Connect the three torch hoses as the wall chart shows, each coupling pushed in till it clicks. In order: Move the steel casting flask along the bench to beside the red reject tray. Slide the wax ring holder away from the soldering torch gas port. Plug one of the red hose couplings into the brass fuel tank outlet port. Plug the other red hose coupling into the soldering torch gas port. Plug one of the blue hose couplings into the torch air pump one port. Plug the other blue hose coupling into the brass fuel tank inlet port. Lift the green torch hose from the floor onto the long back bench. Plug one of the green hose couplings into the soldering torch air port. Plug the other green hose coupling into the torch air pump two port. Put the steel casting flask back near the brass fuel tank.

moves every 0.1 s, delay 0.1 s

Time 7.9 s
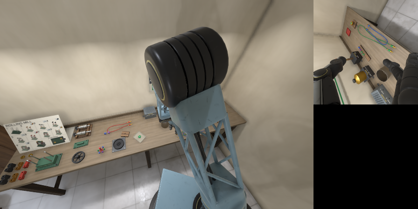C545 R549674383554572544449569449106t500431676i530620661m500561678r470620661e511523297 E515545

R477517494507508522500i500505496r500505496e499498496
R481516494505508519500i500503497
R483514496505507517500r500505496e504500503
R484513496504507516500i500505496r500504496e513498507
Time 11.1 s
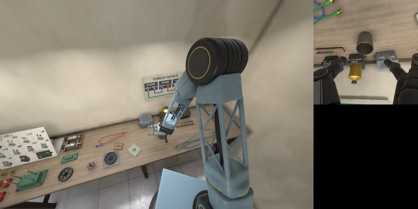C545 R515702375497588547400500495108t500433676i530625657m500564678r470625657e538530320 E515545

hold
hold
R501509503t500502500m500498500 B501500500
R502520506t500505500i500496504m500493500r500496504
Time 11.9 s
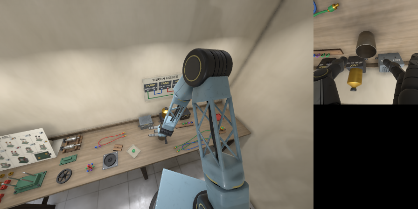C545 R516715379498588547400500495104t500435676i530623658m500562678r470623658e540539333 E515545

R501529511e502529525
R500525510e502525521
R500520510i500502498e501520516
R499517509e501518513
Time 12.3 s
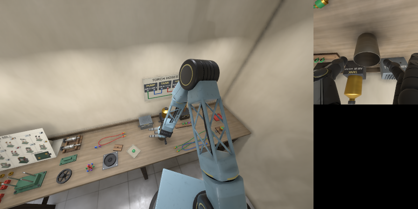C545 R516727383498588547400500495105t500434676i530623659m500563678r470625657e540552344 E515545

R499513507e501514510
R500509504e501510507
R501504502i500503497e500505503
hold
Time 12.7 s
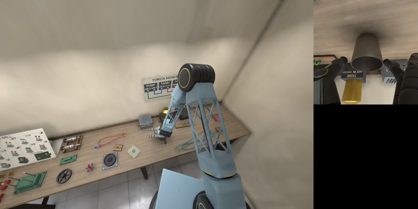C545 R516732386498588547400500495105t500435676i530623659m500563678r470625657e540558348 E515545

R500500500
Rt500502500i500502498m500499500
Rt500505500m500495500
Rt500509500m500492500
Rt500511500m500490500
Rm500495500
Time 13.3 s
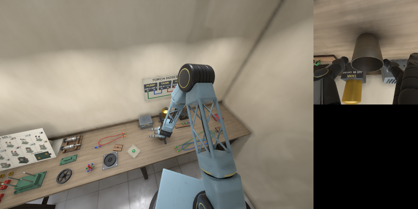C545 R516732386498588547400500495097t500439676i530622660m500559678r470625657e540558348 E515545

Rt500506500m500501500
Rt500495500m500498500r500499501
Rt500497500i500499500m500492500r500494505
Rt500502500i500495504m500486499r500493506
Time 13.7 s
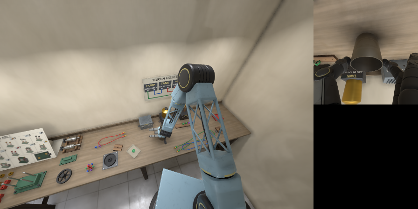C545 R516732386498588547400500495089t500444676i530621660m500556678r470624657e540558348 E515545

Ri500492506r500492506
Rt500506499i500494505m500490499r500492506
Ri500496503r500492506
Rt500506500r500492505
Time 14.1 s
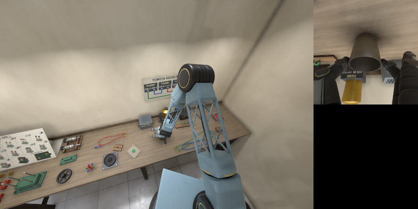C545 R516732386498588547400500495084t500443676i530610669m500551678r470614665e540558348 E515545

Ri500498501m500490499r500492505
Rr500492505
Rr500492505
R500499499i500497502r500492505
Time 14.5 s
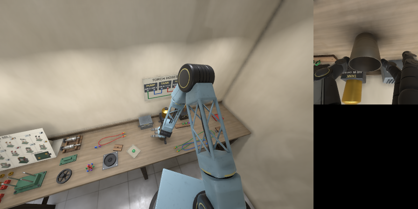C545 R516732386498588547400500495084t500443676i530608670m500551678r470605671e540558348 E515545

Ri500495503r500493504
hold
hold
R500495500
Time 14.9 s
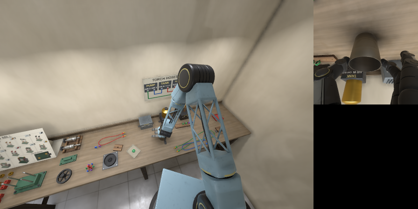C545 R516732386498588547400500495084t500443676i530603673m500551678r470597676e540558348 E515545

R500490500
R500485499
R500482499
R500482499
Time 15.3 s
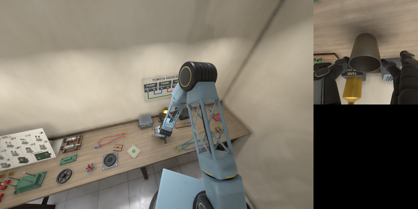C545 R516728386498588547400500495084t500443676i530603673m500551678r470597676e540555346 E515545

R501485500
R501491500
hold
hold
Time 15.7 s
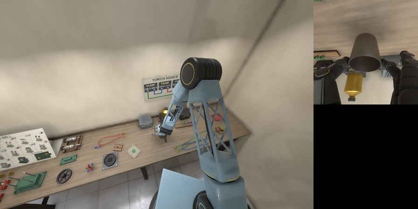C545 R516723386498588547400500495084t500443676i530603673m500551678r470597676e541550342 E515545

hold
hold
R501492500t500509500i500499500m500487499
R503484500m500486499
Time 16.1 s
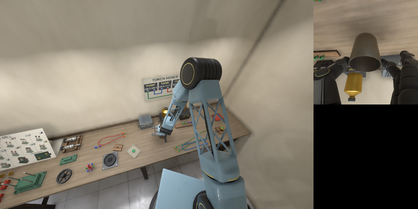C545 R516723386498588547400500495084t500443676i530603673m500551678r470597676e541550342 E515545

R508478501t500510500i500498501m500485499e502481484
R515477502500501500500i500496502e507480483
R526481505e518484487
R537487507500501500500e528490492
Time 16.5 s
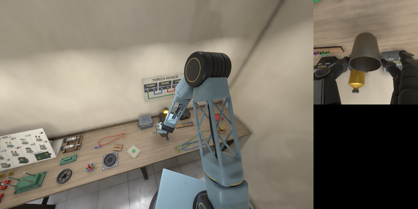C545 R520715387498588547400500495084t500444676i530600674m500551678r470597676e543543336 E515545

R545492509500502500500e534495496
R548495510500503500500t500509499i500498501e536497498
R549496510500503500500e536498498
R549496511500502500500e536499497
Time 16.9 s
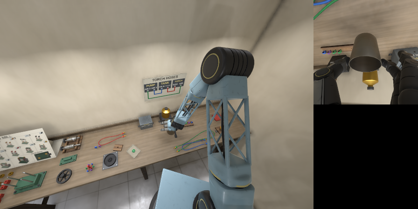C545 R540712390499588547400500498083t500444676i530597675m500551678r470597676e556539334 E515545

R549497511500502500500e535500496
R548497512500503500500e533501496
R548497513500503500500e533502495
R547497514500503500500
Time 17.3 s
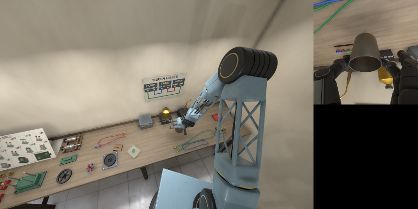C545 R560711395501588547400500502084t500444676i530597676m500551678r470597676e572539333 E515545

R548497515e539505493
R547498515501503500500e545507492
R547498516501503500500e545509491
R547498517500503500500e542509491
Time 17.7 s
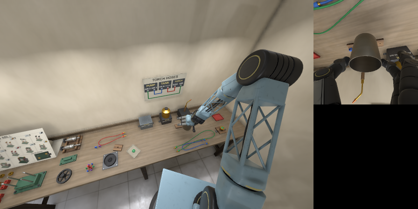C545 R581710402503588547400500506084t500444676i530597676m500551678r470597676e588541330 E515545

R546498518500502500500e539510491
R546499518501502500500e535511492
R546499519501503500500e530512493
R545500519500503499500e525512496
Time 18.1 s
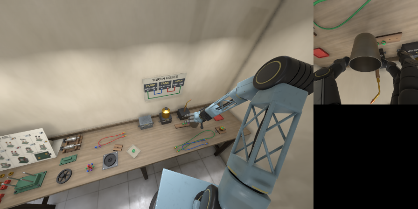C545 R601710409504588547400500509084t500444676i530597676m500551678r470597676e604545327 E515545

R544500521500502499500
R543501523501502500500
R543503524501503500500
R542504526500503500500
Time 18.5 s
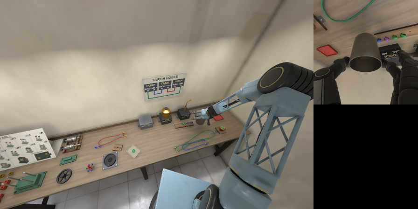C545 R620711419506588547401500513084t500444676i530597676m500551678r470597676e612551327 E515545

R538506529500503500500
R535507531
R532510530501502499500
R528511528501502499500
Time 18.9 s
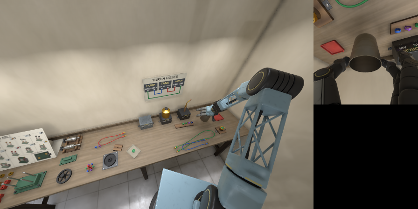C545 R637714431507588546401499516084t500444676i530597676m500551678r470597676e611558334 E515545

R521516523
R515520518500501499500
R510523510
R505522505
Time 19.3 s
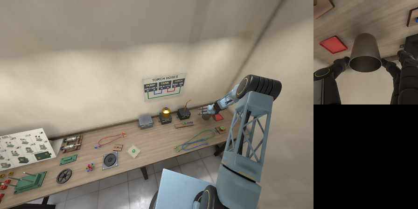C545 R645722441508588546402500518084t500444676i530597676m500551678r470597676e609570343 E515545

R501520501
R500516500
R500512499
R500507499
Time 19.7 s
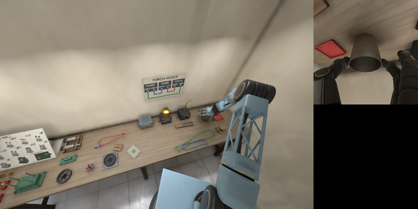C545 R646731442509588546402500518084t500444676i530597676m500551678r470597676e612577346 E515545

R499503499
hold
hold
R499502500t500505500m500492499
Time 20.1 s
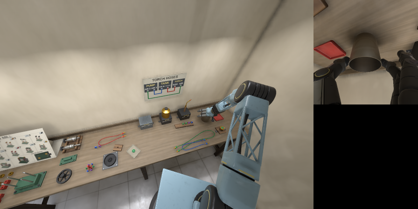C545 R646732442509588546402500518084t500444676i530597676m500551678r470597676e613579346 E515545

Rt500501500m500501500
Rt500500501
Rt500501500m500502500
Rt500500501m500501500
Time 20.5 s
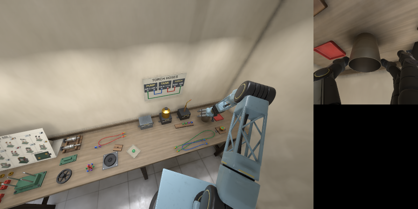C545 R646733442509588546402500518087t500442676i530597676m500552678r470597676e614579346 E515545

Rt500499500m500502500
Rm500502500
Rt500499500
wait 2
Rt500495501i500504498m500504500r500504498
Rt500486501i500515491m500511500r500515491
Rt500483500i500520487m500516500r500517490
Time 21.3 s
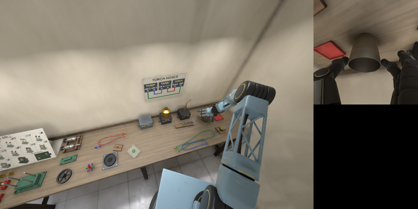C545 R646733442509588546402500518095t500438677i530599675m500556678r470599675e613579346 E515545

Rt500486499i500519487m500513500r500516489
Ri500514490r500514489
Ri500509493r500511491
hold
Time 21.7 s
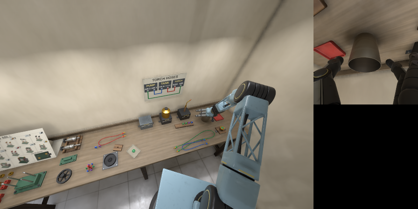C545 R646733442509588546402500518125t500422676i530622660m500571678r470619661e613579346 E515545

Rt500501500
Rt500501500i500503497
Rt500502500r500501499
Rt500503500
R500494499
R500485498t500502500e499488495
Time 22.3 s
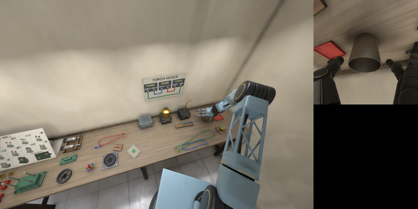C545 R646733442509588546402500518123t500424676i530622659m500571678r470624657e613579346 E515545

R498474497t500503500i500503497m500497500
R496466496500499500500t500506500m500494500
R485468492499495500500t500509500m500491500
R471478487497489500500t500510500i500503497m500490500
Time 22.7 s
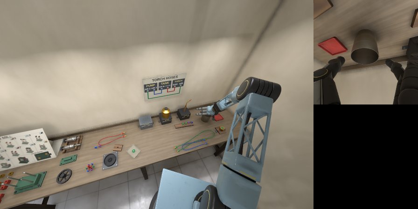C545 R645723441508588547402500517117t500427676i530622660m500568678r470625657e611571343 E515545

R462489483496484500500t500509500m500489500
R459496482496482500500t500507500m500489500
R458501482497482500500t500506500m500495500e496490494
R458504483498482500500t500507500m500495500e494493497
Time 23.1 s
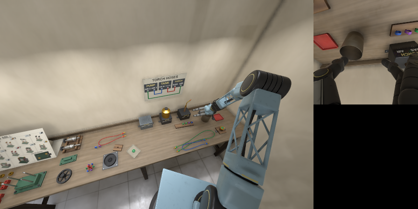C545 R631717434500590544400501497095t500437676i530621660m500555678r470625657e608562339 E515545

R457507484498481500500t500508500e498496498
R458509485498481501500t500499500i500503497m500495500r500499501e504500498
R462510485498483501500t500505500i500501499m500485499r500495504e505503500
R466511486499484501500t500499500i500504496m500500499r500501500e502504502
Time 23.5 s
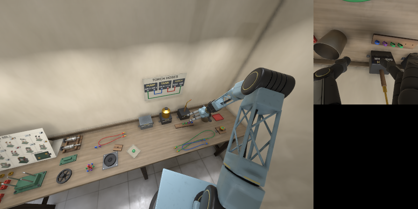C545 R612719427489591539405501469084t500444676i530621660m500551678r470624657e608560337 E515545

R470511489500487501500t500503499m500504500
R475510491500492501500t500503499
R481508493500495501500i500503497
R487505495m500501500
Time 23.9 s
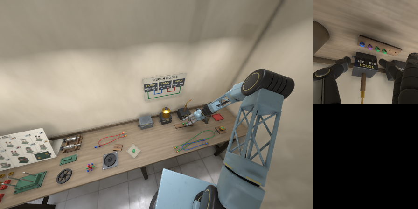C545 R599724422481591536412500452081t500446676i530620661m500550678r470625657e609562338 E515545

R492503496t500501500
R497501498i500503497
Ri500503497
Ri500503497
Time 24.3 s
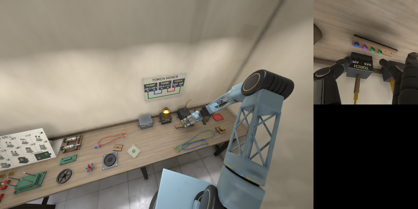C545 R595726420480591536413500450080t500447676i530618663m500550678r470625657e610562338 E515545

Ri500503497
R496500498499498499500t500504500i500508493m500497500
R488501495499494498500t500505499m500495499
R481502492498488496500t500505498m500495498
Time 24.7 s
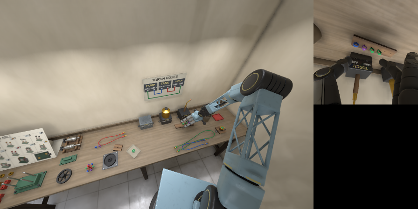C545 R593726420480592534414500448077t500449676i530618663m500549678r470625657e608562339 E515545

R479503491498482495500t500503500m500495500r500499501e469495512
R480503492497478494500t500509499i500501499m500487499r500495504
R480503492497477494500t500503500i500503497m500496500r500499501e457496515
R480503493497477494500t500507499i500500499m500491498r500496504e455498515
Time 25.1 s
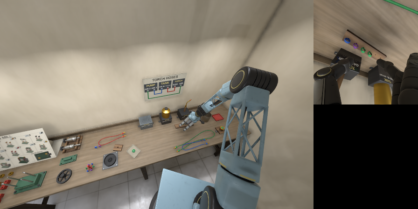C545 R585727416478594526432504427060t500455675i530621661m500539677r470622659e598561343 E515545

R480504494497477495500t500510498i500497502m500487496r500492506e459501513
R480506496496477496500t500510498i500494505m500486496r500492506e460506514
R480508497496477496500t500494499i500510491m500511500r500505496e459509514
R480509500497476497500i500512490e463511514
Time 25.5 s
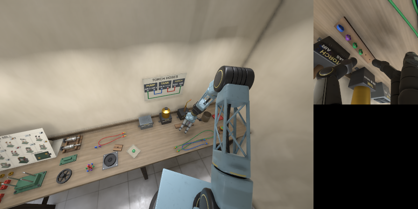C545 R576729414478597514461504408040t500464673i530613666m500527673r470615664e581561349 E515545

R481511500497476498500i500510491e466515514
R483511503497477498500e465517514
R483513505497477499500i500501499e467521514
R482513507498479500500e473521512
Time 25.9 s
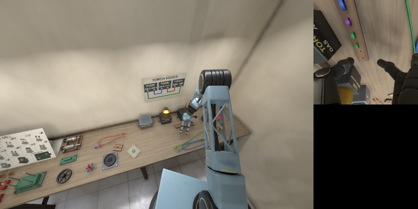C545 R568733414478598501496501400066t500454673i530624657m500544675r470623658e565567355 E515545

R484514506498483500500r500502498e476521511
R487511505499489500500e481516508
R490508504
R495505503
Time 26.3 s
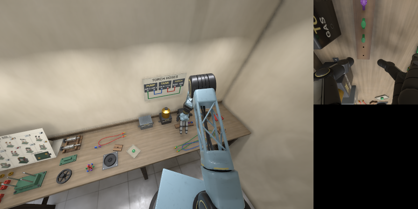C545 R562739417478597494519498402067t500454673i530625657m500544675r470623659e555576359 E515545

R498502501
R499500500500500500500
hold
hold
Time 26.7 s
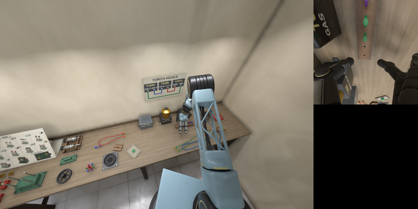C545 R561740417478597494519498402067t500454673i530625657m500544675r470623659e554577360 E515545

R499506501t500501499m500499500r500502498
R498513502t500503499i500497502m500495499r500500499
R498517502t500501498i500500499m500499498r500502498
R499517501t500503494i500501499m500497493
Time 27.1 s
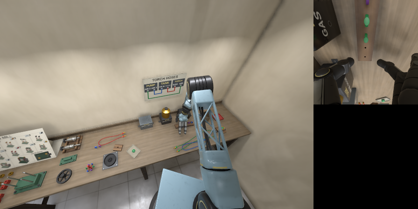C545 R560743418478597494519498402063t500455672i530623659m500542675r470621661e554579361 E515545

R500515500t500501499i500501500m500499499r500504497
R500513500t500500499i500501499m500501499r500504496
R500509500t500500499m500500499r500503497
R500506500t500502500i500496503m500495498r500499501
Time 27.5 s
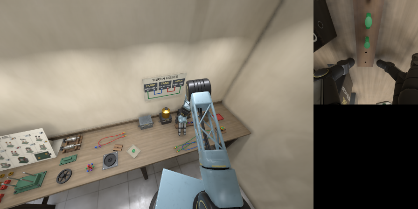C545 R560749418478597494519498402060t500457669i530624658m500541672r470623658e554585363 E515545

R500504500t500501496i500501499m500499496r500501499
R500503500t500503492m500497492
Rm500498493
Rt500502495m500497494
